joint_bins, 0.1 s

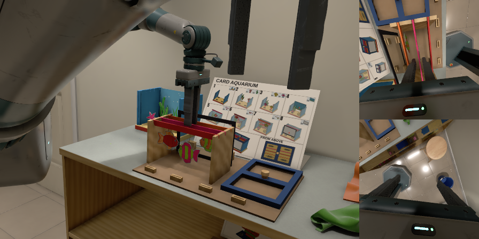R joints 145 63 -106 111 -54 112 -128, 419 -386 384, 0 -1 -100, 0 -100 1, 128. L joints 120 32 -113 112 -69 76 18, 540 135 165, 0 0 -100, -81 -58 0, 22. Torso joints 605. Base. Camera 174 -728 423, 34 90 -26, 94 -34 5

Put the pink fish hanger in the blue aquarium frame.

128 128 128 128 128 128 128 255 127 128 128 128 127 128 129 44 128 128 128 128
